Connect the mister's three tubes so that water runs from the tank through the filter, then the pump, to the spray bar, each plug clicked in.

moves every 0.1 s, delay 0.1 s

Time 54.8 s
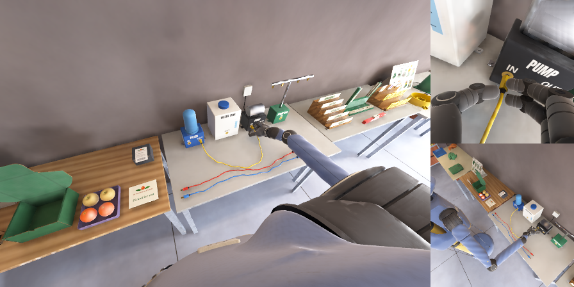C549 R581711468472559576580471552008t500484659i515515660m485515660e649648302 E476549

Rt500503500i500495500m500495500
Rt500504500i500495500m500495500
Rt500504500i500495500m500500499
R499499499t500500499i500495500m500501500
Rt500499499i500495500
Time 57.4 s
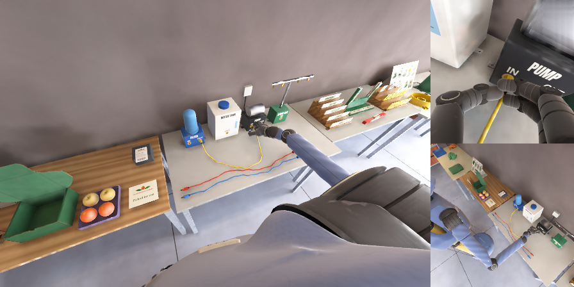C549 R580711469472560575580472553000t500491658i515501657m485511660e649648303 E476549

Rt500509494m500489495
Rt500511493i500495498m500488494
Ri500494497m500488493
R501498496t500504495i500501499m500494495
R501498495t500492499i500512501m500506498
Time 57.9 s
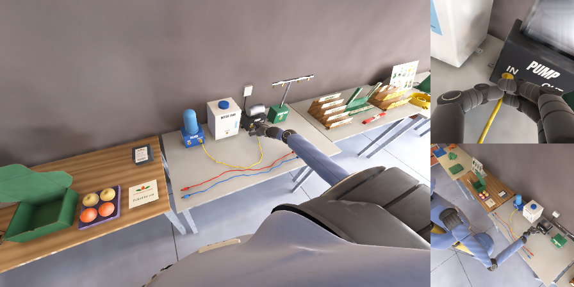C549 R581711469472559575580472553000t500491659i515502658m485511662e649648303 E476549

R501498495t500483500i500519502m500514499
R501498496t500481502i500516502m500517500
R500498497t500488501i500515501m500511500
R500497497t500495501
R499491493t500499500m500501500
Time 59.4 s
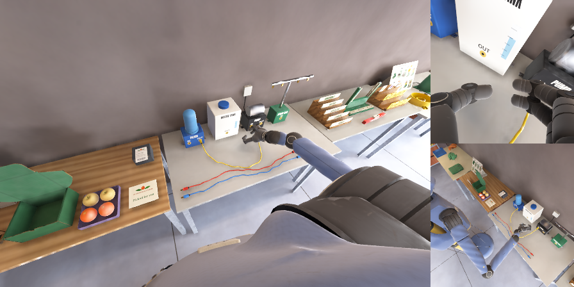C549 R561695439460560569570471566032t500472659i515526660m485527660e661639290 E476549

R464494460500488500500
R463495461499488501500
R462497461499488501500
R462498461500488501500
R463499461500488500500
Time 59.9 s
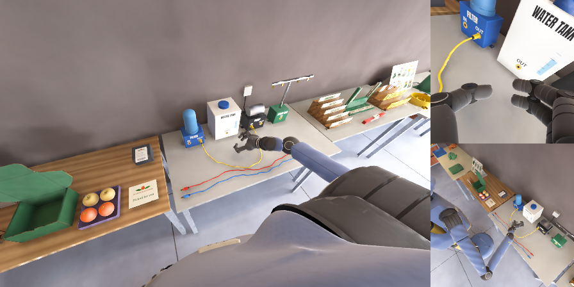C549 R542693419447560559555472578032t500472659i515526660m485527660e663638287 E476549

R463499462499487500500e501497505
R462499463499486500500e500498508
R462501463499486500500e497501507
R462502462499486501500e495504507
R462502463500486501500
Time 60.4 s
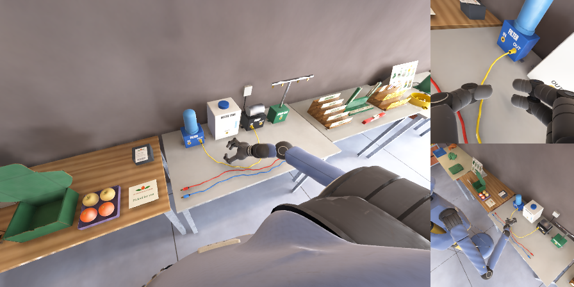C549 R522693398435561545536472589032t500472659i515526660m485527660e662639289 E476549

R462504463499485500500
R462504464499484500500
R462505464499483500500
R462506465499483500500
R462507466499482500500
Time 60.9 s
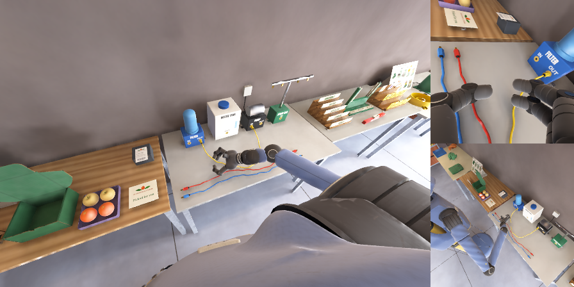C549 R501696379425561526511473596032t500472659i515526660m485527660e656644295 E476549

R462509467499481500500
R464510468499481500500
R466511471499481500500
R469512474499480500500
R471513478499480500500
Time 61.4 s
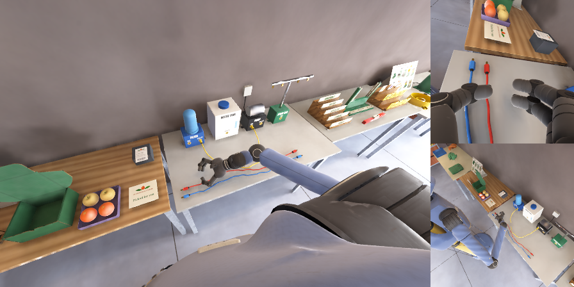C549 R482701361421561500480473594032t500472659i515526660m485527660e643652306 E476549

R475514482499481500500
R480513487499484499500
R486511491499487499500
R490510494500492500500
R492509495500496500500
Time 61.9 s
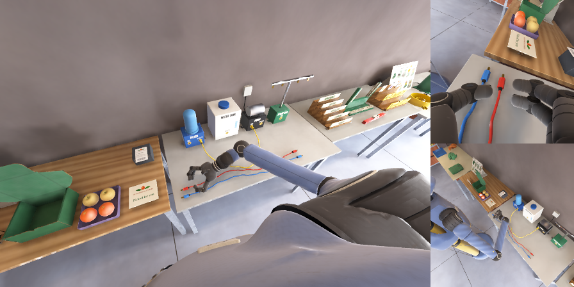C549 R470708352424560475452474584032t500472659i515526660m485527660e628657319 E476549

R495505497
hold
hold
hold
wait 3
R499500499
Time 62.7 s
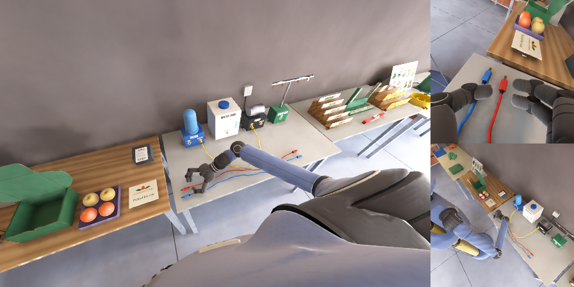C549 R468711351425560472449474582032t500472659i515526660m485527660e625658320 E476549

hold
hold
hold
R496501498500500499500t500502500
R491503497499500499500t500506498i500497499m500497499
R488505497497500499500t500504500i500497500m500497500
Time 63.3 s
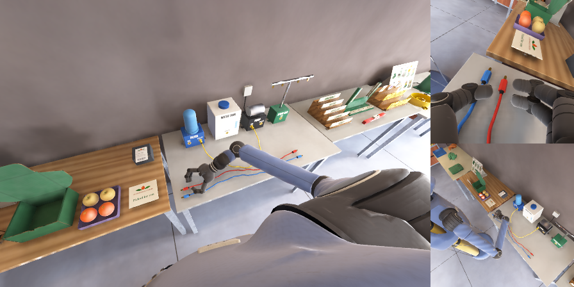C549 R467712351426561472449475582031t500473659i515526660m485527660e625659320 E476549

R487507497495500498500t500502499m500498499
R488508498494500497500t500506497i500495498m500495498
R489509498494500497500t500499500i500499500m500499500
R493509498496500498500t500502499i500496499m500496499
R495507498498500499500t500498502i500500501m500500501
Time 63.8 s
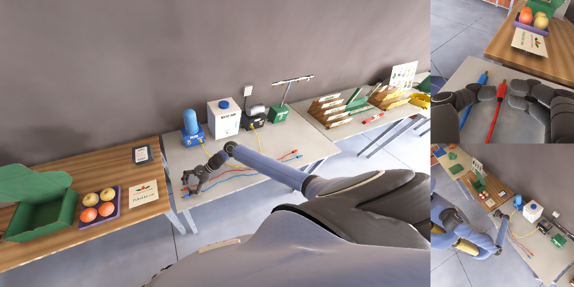C549 R461717350428560466448485584021t500478657i515522659m485522659e617662323 E476549

R497505499499500499500t500501500i500499500m500499500
R498504500t500498501i500501501m500501501
R499502503500503500500t500499501i500501501
R498500507500506500500t500499501m500500501
R497499510500508500500t500499501
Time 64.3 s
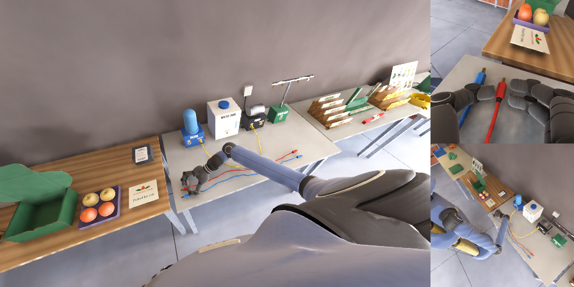C549 R460719351427560467450487586022t500477658i515521660m485522659e614663323 E476549

R497499511501510500500
R497500510501512500500
R497499510501512501500
R497499510500510501500
R497500508501508500500t500501500
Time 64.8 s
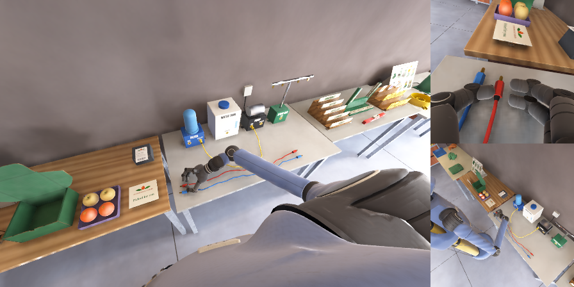C549 R458719358422560481467487593023t500476659i515522660m485522660e617665317 E476549

R498500502505504501500
R499501496509502501500
R500502494509501501500
R500503495507500501500
R499503497505500501500
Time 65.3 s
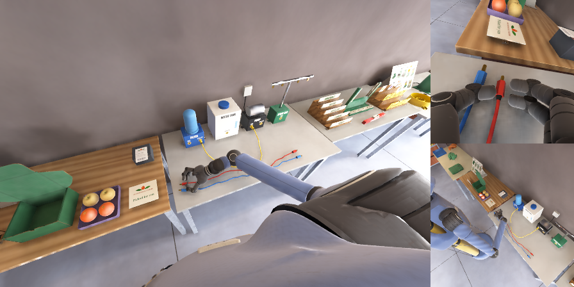C549 R458719359421561490472479594021t500478658i515522660m485522660e619667311 E476549

hold
R499504498t500497502
Rt500496502
R499503498
R499500498t500495502
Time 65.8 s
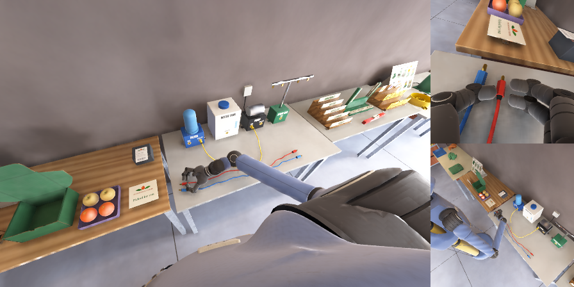C549 R458719359421561492472476593020t500479658i515522660m485522660e620667310 E476549

R499497498
R500496498t500495502
R501496498t500497502
R501497498
hold
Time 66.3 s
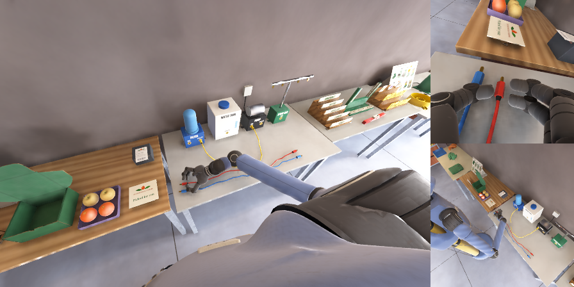C549 R458718359421561493472475593025t500474660i515522660m485522660e621666310 E476549

hold
Rt500501500
R499499499499500500500
R499500499496500499500t500502499
R499501499492500498500
R498501499490500498500
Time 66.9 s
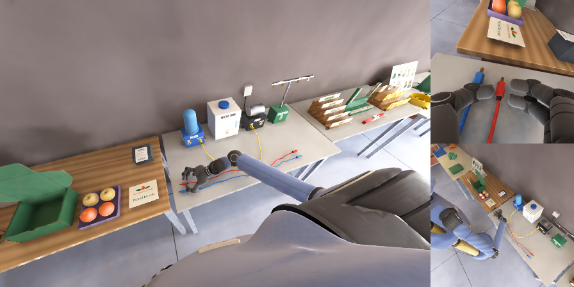C549 R458718358421561491473477593024t500475660i515522660m485522660e620666311 E476549

R498501500490500498500t500501499
R498500503494500499500
R497499506498501500500
R497499507500502501500
R497499509500503501500
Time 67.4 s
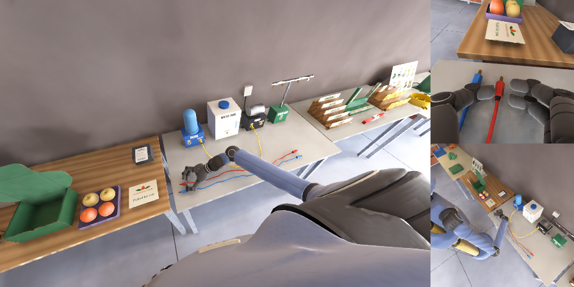C549 R458718360422561484473490596022t500477659i515522660m485522660e616666315 E476549

R497499510500504501500
R496499510500504500500
R497500508500503500500
R497499507501502501500
R498499502504501501500
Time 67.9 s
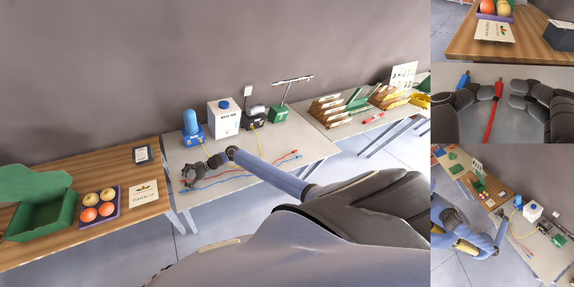C549 R456718365421560488478490597022t500477659i515522660m485522660e615667315 E476549

R498500497506501500500
R498501494508500500500
R499502495509500500500
R499502497508500500500
R499502497506501500500
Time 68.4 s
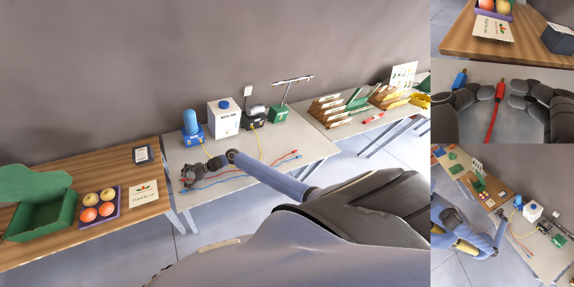C549 R455719365420560495479480596022t500477658i515522660m485522660e616668311 E476549

hold
R500500499501500500500
hold
hold
Rt500504500i500496500m500496500
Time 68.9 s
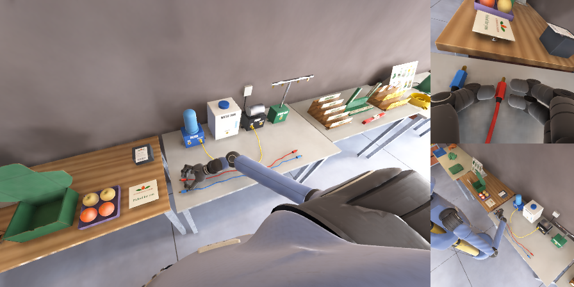C549 R455720365420560499480475595022t500477658i515522660m485522660e617669309 E476549

Rt500505500i500495500m500495500
Ri500495500m500495500
Rt500503500i500495500m500495500
Rt500503500i500495500m500495500
Rt500503500i500495500m500495500
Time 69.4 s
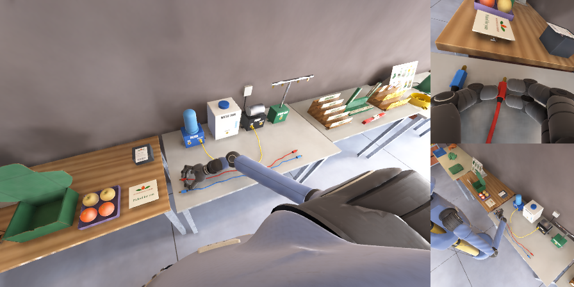C549 R455720365420560499480475595012t500482659i515516660m485516660e617669309 E476549

Rt500498500i500495500m500500499
Ri500495500m500500499
Ri500495500
Rt500507497i500497498m500495498
Rt500514493i500494495m500490495
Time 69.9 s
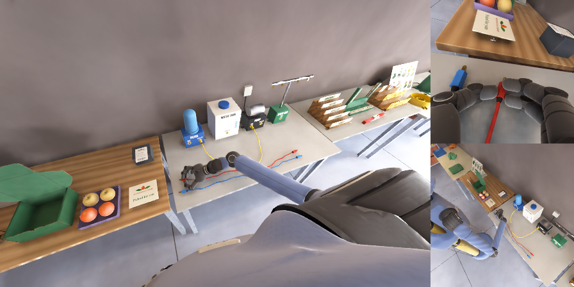C549 R455720365420560499480475595009t500481659i515509660m485515660e617669309 E476549

Rt500515492i500492494m500487494
R499498499t500510494i500496498m500489495
R500492499t500506497i500501502m500490496
R500483501500501500500m500489495
R501474505500504500500
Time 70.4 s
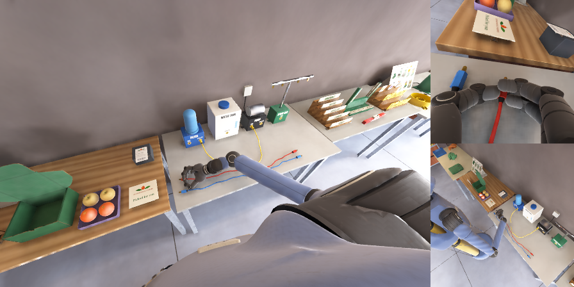C549 R455719365420560499480475595002t500485658i515502656m485516661e617669309 E476549

R502468510500508500500t500506496i500501500
R505469517500513500500
R506473522500517499500
R507479525500519499500t500507496
R506484525500519500500
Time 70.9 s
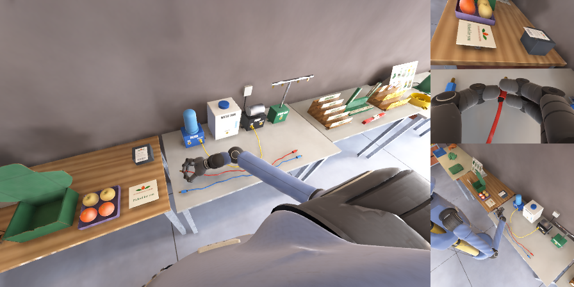C549 R458705373422561513497475597003t500485659i515504657m485516661e620668308 E476549

R505489526500519500500t500509495i500498499m500488494
R505493525500519499500t500510493i500497498m500486493
R505497525500519499500t500512493i500496498m500485492
R504498524500520499500t500513492i500496498m500484491
R503500524501520499500t500515491i500496498m500482490
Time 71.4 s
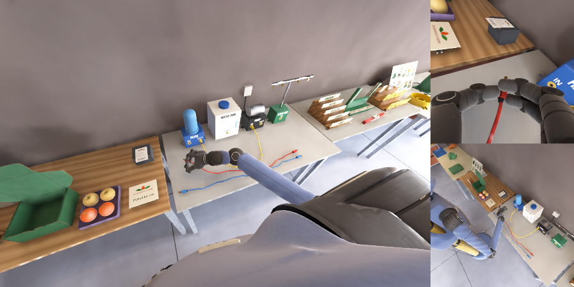C549 R461700388431562537529477593002t500485659i515502656m485516661e616672302 E476549

R502502524501520499500t500514490e480515482
R502504523500520499500t500516490i500496498m500479489
R502506523500520499500
R500507522501520499500
R499508522501520498500e476508503
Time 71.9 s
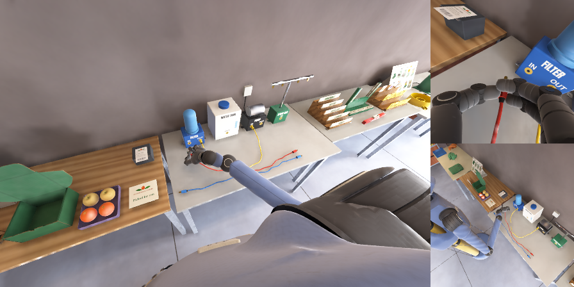C549 R463702402448563558559477578000t500486659i515499655m485517662e604680294 E476549

R499510522500520498500t500516490i500496498m500477488e476504515
R497511523500519499500
R496511522501515499500
R495509520501510499500
R495507517501506499500
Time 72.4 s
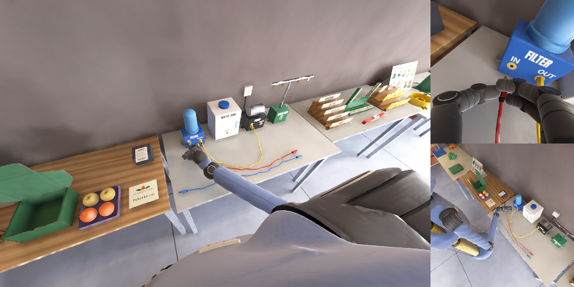C549 R463707414470564570580477556000t500486660i515499655m485517663e591682300 E476549

R495504514
R496501508t500516490m500478487
R498499501500500499500t500512493i500499500m500481489
Rt500508495i500502501m500483491
Rt500508495i500502501m500484491
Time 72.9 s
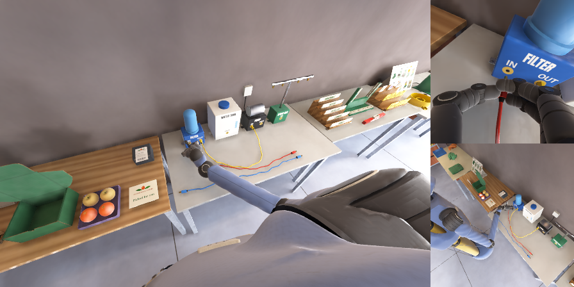C549 R462710421474564572582476552000t500486660i515499656m485517663e586683304 E476549

hold
R499499499
R498499502500501500500
R497499504499502500500e494499506
R496498505499502499500
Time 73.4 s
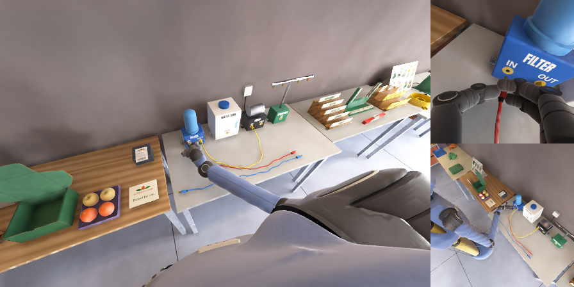C549 R461710421474564572582475551001t500485660i515501657m485516663e585682305 E476549

R496497506499502499500
R497498505499502500500
R498499504
R498499504
R498498503
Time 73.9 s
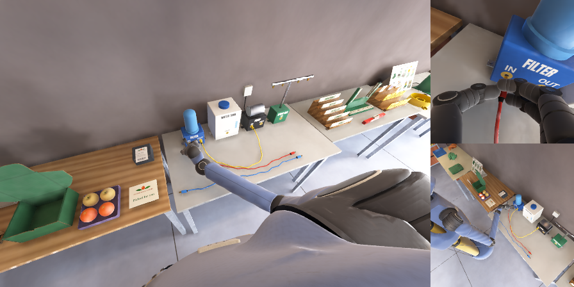C549 R460710424477566572584476549001t500485660i515501657m485516663e582682308 E476549

R498498502
R498498501
R499498501
R499498501t500510494i500499499m500483490
R498499502t500512493i500498498m500482489
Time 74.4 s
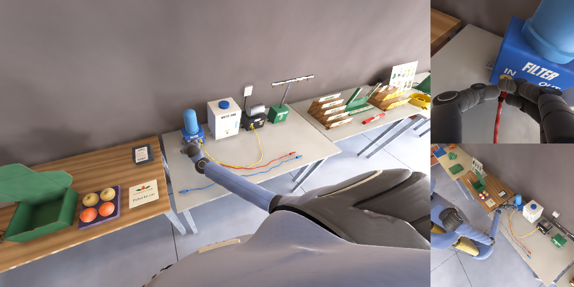C549 R459710426477566572584476549001t500485660i515501657m485516662e581682308 E476549

Rt500513492i500496498m500481488
R498498503t500515491i500496498m500479488
R498498504t500517490i500495498m500478487
Rt500517489i500495497m500477486
hold
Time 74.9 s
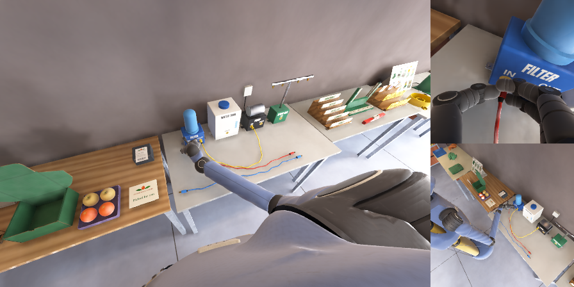C549 R459710427477566572584476549000t500485660i515499656m485516662e580682308 E476549

R499498500
hold
Rt500514491i500497497m500481489
Rt500506497i500499499m500492496
R499498499t500499500i500501500m500501500
Rt500498500i500502500m500502500
R500499498t500496500i500503500m500504500
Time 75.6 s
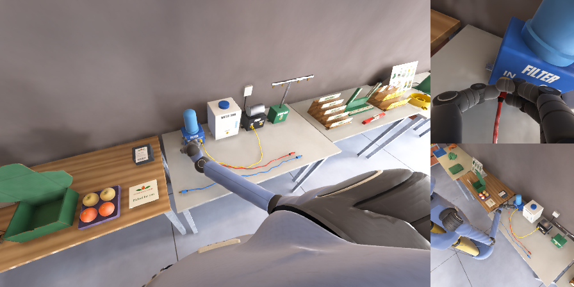C549 R459710427477566572584476549000t500485661i515499656m485516662e580682308 E476549

R501499496t500495500i500504500m500505500
R501498495501499500500t500493499i500516502m500507499
R501498494502498500500t500496498i500517503m500503498
R502498493504497499500t500499498i500513503m500499498
R502499493505496499500t500501499i500507502m500497499e516497500
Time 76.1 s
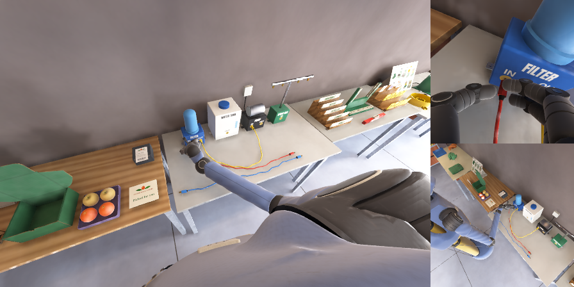C549 R459710426476565572583475550018t500478659i515512658m485523661e581682307 E476549

R502501493505496499500e516497499
R501501495503497500500i500502501e510498498
hold
hold
hold
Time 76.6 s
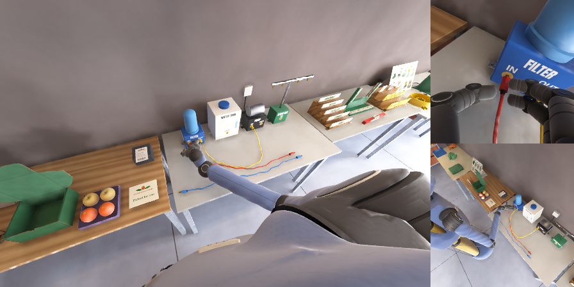C549 R460710424473561574580471553019t500479658i515519660m485520660e587681307 E476549

R500499498t500503500i500497500m500497500
R500500498t500505500i500495500m500495500
R500500499m500495500
Rt500504500i500495500m500495500
Rt500503500i500495500m500495500
Rt500503500i500495500m500495500
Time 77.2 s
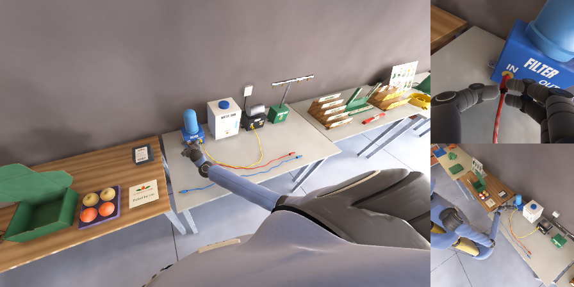C549 R460711423472561574580472553010t500483658i515515660m485515660e587681307 E476549

Rt500504500i500495500m500495500
Rt500504500i500495500m500500499
Rt500504500i500495500m500501500
Rt500499499i500495500
R499498500t500502498i500499499m500497498
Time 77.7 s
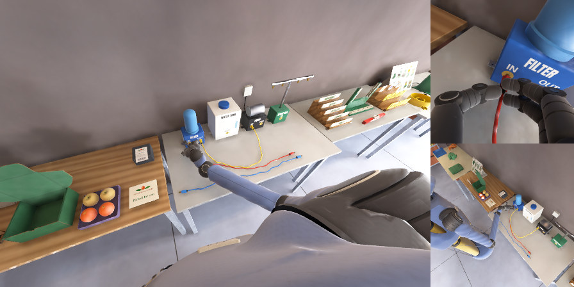C549 R460711423472561574580472553000t500488659i515508660m485512661e587681307 E476549

R498498501t500507496i500496497m500493497
R498498502t500512494i500493495m500489495
R497498504t500513492i500492495m500488494
R497498507
R496498508t500513492
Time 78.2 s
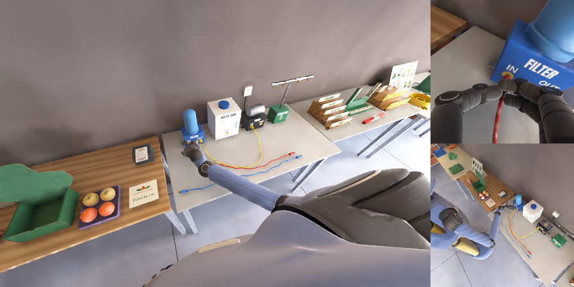C549 R460710424473561574580472553000t500489658i515501657m485513660e586681308 E476549

R496498509m500487494
R496498511
R496499511
R497501509t500508496i500497498m500490496
R496502507t500504500i500497500m500495500
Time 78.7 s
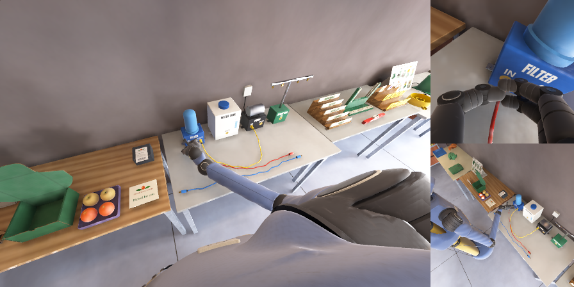C549 R459710427473561574580471553000t500494654i515502656m485508657e585681309 E476549

R495502508t500501501i500499501m500497501
R494502508t500499502i500501502m500499502
R494502507t500498503i500501502m500501502
R495502504i500501502
R497502499
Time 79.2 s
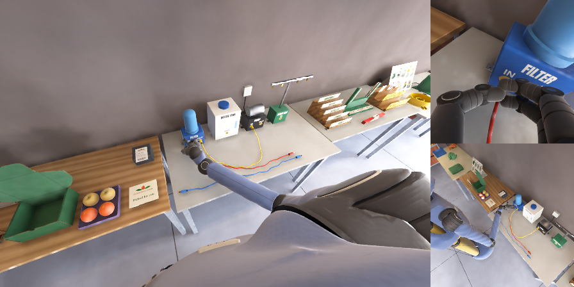C549 R459710427473561574580472553000t500493654i515503657m485507656e584681309 E476549

R499502494
R501502490m500500502e507499498
R501501491
hold
Rm500497499
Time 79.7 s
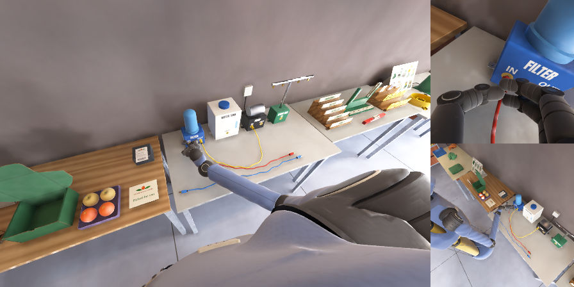C549 R460710424473561574580472553000t500492657i515504658m485511660e587681307 E476549

hold
hold
R500499498t500497501i500504501m500500499
Rt500491502i500511501m500505500
R500499498t500487503i500513501m500509500
R500499498t500490501i500512501m500508501
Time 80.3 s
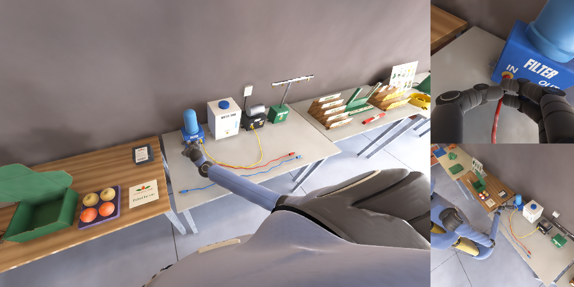C549 R460710423472561574580472553000t500490657i515506659m485511660e587681307 E476549

R500498499
R499497501m500502500
R499498501
R499500499
R500500498501500500500
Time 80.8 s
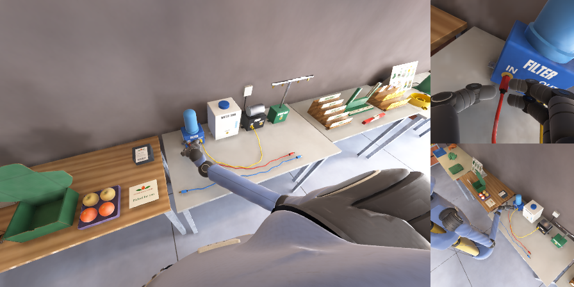C549 R460710424472561574580472553018t500479659i515520660m485520660e587681307 E476549

hold
hold
hold
R499500500t500506500i500495500m500495500
R498500500
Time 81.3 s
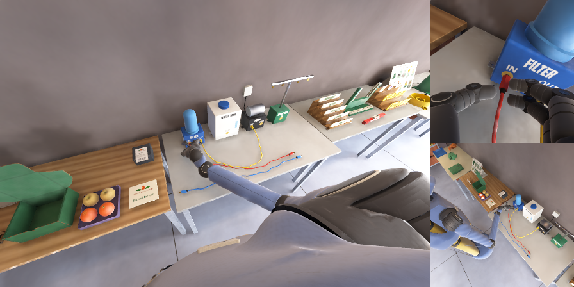C549 R460710424472560575580471553019t500479659i515520660m485520660e587681307 E476549

Rt500505500i500495500m500495500
R499499499t500504500i500495500m500495500
Ri500495500m500495500
Rt500503500i500495500m500495500
Rt500504500i500495500m500498500
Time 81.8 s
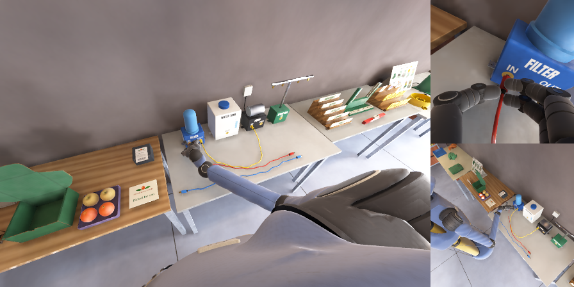C549 R460711424472560575580471553003t500486659i515512660m485512660e587681307 E476549

Rt500504500i500495500m500501500
Rt500499500i500495500
Ri500495499m500500499
R499498500t500505497i500497498m500494498
R499498501t500511494i500495496m500491496
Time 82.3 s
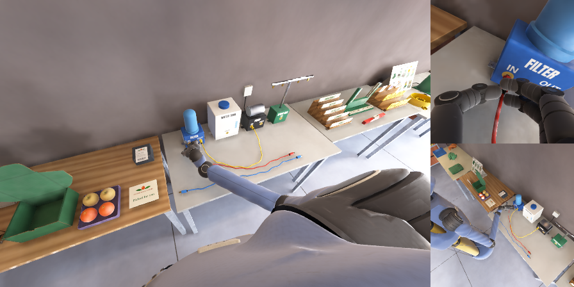C549 R460711424472560575580471553000t500488659i515504660m485513660e587681307 E476549

R498498502t500514491i500493494m500488494
R497498505
R497498507i500495497
R496498509t500513492
R496498510
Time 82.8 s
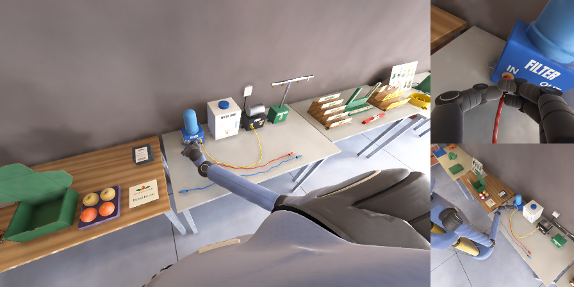C549 R459711425473561575580471553000t500489658i515501657m485513660e586681308 E476549

R496498510
R497498509
R497498511
R496498512
R496498513
